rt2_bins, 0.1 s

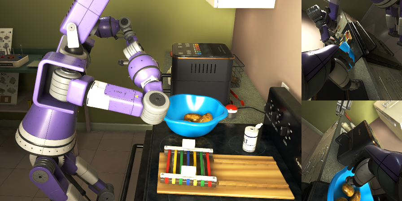R 388 105 220, 32 -2 -95, 46 88 14, 16, tips 15 32 124, 23 63 126, 7 62 125, -10 41 66. L 338 389 239, 42 -3 -91, 7 100 0, 42, tips 15 -18 125, 23 -75 126, 6 -75 126, -10 -40 66. Base. Camera 218 -1131 693, 11 90 -41, 99 -12 0

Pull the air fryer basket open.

0 128 128 128 128 128 128 213 128 128 128 128 128 128 128 128 128 128 128 128 128 128 128 128 128 128 143 128 128 128 128 128 128 128 128 128 128 128 128 132 140 123
